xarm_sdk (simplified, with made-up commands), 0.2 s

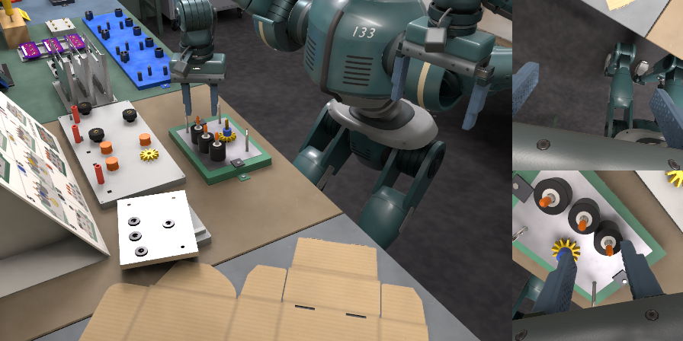R 382 -155 114, 0 0 -100, 69 -73 0, 45. L 308 319 284, 0 0 -100, 0 -100 0, 110. Base. Camera 970 606 657, -57 -57 -60, -71 70 0
right.set_servo_cartesian([382.0, -155.1, 113.9, -179.9, -0.2, 43.4])
right.set_gripper_position(344)
left.set_servo_cartesian([308.4, 319.1, 283.7, 180.0, -0.1, 0.1])
left.set_gripper_position(850)
base.move(0.0, 0.0, 0.0)

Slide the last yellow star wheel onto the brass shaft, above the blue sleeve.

right.set_servo_cartesian([430.0, -175.9, 107.4, -180.0, 0.0, 52.3])
right.set_gripper_position(383)
left.set_servo_cartesian([308.5, 319.2, 283.5, 179.9, -0.1, 0.1])
base.move(-0.1, 0.0, 0.0)
